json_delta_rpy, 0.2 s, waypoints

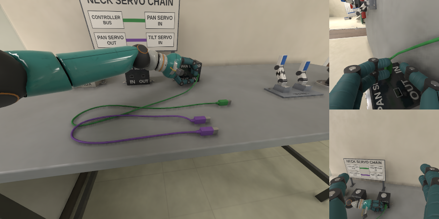R 518 -131 472, 83 56 -7, 56 -83 2, 126, tips 0 -75 146, 12 74 147, -12 74 147. L 695 16 54, 57 -76 -31, -8 32 -94, 17, tips 0 37 147, 12 3 140, -12 4 139. Base. Head 14 33. Camera 194 21 187, 81 20 -55, 24 -97 0

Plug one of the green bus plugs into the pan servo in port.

{"right": {"position": {"x": -0.2, "y": 0.3, "z": 0.5}, "rotation": {"roll": 0.1, "pitch": 0.2, "yaw": -0.1}}, "left": {"position": {"x": -17.0, "y": 9.2, "z": 12.7}, "rotation": {"roll": -0.7, "pitch": 0.0, "yaw": 0.3}, "thumb": {"thumb_x": 0.0, "thumb_y": 0.4, "thumb_z": -0.1}, "index": {"index_x": 0.0, "index_y": -1.0, "index_z": 1.0}, "middle": {"middle_x": 0.0, "middle_y": -2.0, "middle_z": 0.0}}, "base": {"forward": 0.3, "left": 0.2, "turn_left": 0.0}, "head": {"pan": -0.5, "tilt": -0.4}}
